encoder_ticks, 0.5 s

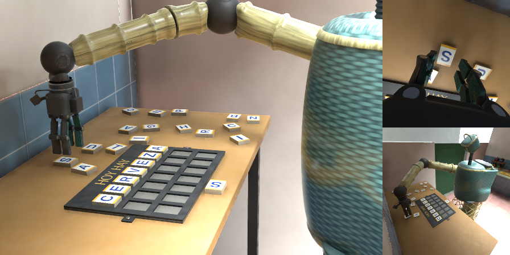R joints 107 -5 72 70 113 79 48, 761 289 53, 0 -1 -100, 38 -93 1, 52. Torso joints 545. Base. Camera -321 1038 508, 62 -72 -31, -76 -65 -3
3262,1994,2871,2844,3329,2947,2589,52,545,0,0,2048

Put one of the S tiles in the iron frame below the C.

3252,1979,2867,2821,3322,2941,2582,52,545,0,0,2048
